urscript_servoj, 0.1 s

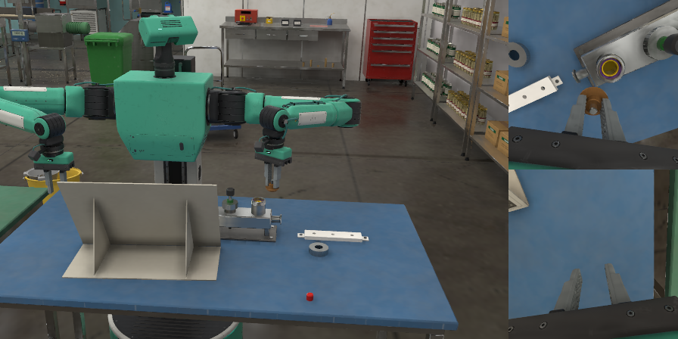R joints 104 65 -104 132 -87 84 -113, 422 -271 971, 0 1 -100, 0 -100 -1, 33. L joints 101 89 -93 133 95 -96 9, 379 410 1009, 1 0 -100, -58 -81 -1, 21. Torso joints 613. Base. Camera 1963 462 1634, -94 -7 -34, -8 100 2
servoj([1.8132, 1.1283, -1.8227, 2.3069, -1.5174, 1.4710, -1.9785]) # right
rq_move(179) # right
servoj([1.7678, 1.5528, -1.6196, 2.3169, 1.6646, -1.6742, 0.1497]) # left
rq_move(207) # left
set_torso([0.613])
set_base([0.000, 0.000, 0.0000])

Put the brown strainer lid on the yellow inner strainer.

servoj([1.8142, 1.1292, -1.8221, 2.3089, -1.5170, 1.4711, -1.9774]) # right
servoj([1.7531, 1.4470, -1.6065, 2.3082, 1.6776, -1.6561, 0.2461]) # left
rq_move(236) # left
